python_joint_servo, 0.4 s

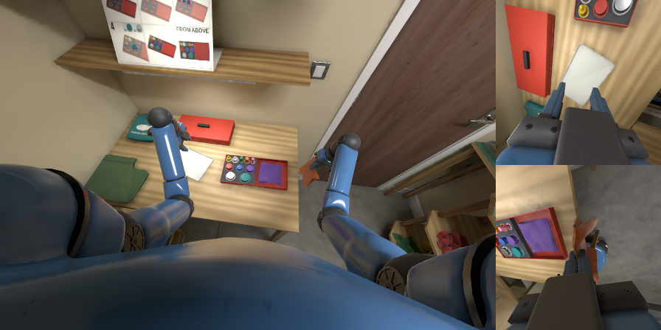R joints 14 22 83 19 -109 -8, 552 -262 136, 0 31 -95, 0 -95 -31, 6. L joints 21 19 109 6 -114 -108, 533 367 242, 26 0 -97, -97 0 -26, 49. Torso joints 757. Base. Camera 93 9 867, 50 7 -86, 14 -99 0
right.servo_j([0.240, 0.390, 1.448, 0.324, -1.902, -0.146])
right.gripper.move(0.006)
left.servo_j([0.363, 0.330, 1.908, 0.099, -1.989, -1.881])
left.gripper.move(0.049)
torso.move(0.757)
base.move(0.000, 0.000, 0.000)

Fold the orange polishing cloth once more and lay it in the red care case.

right.servo_j([0.241, 0.386, 1.453, 0.323, -1.902, -0.147])
right.gripper.move(0.000)
left.servo_j([0.363, 0.325, 1.912, 0.100, -1.987, -1.882])
base.move(0.001, 0.000, 0.000)
